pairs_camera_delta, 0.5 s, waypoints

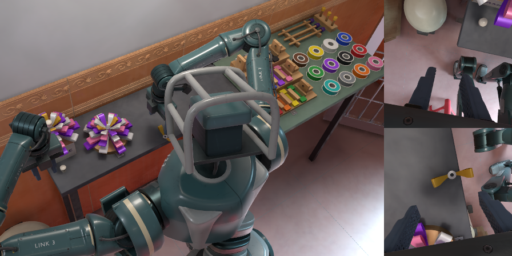R -108 -25 1354, -11 60 79, 57 69 -44, 83. L -404 120 1110, -11 60 80, 82 -40 41, 35. Base. Camera 1943, 11 -60 -79

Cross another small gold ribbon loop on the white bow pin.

R: position x=+19 y=+25 z=+38 rotation rx=+0.4 ry=-1.3 rz=-2.4 | L: position x=+0 y=+0 z=+0 rotation rx=+0.0 ry=+0.0 rz=+0.0 | base forward=+0 left=+0 turn_left=+0.0
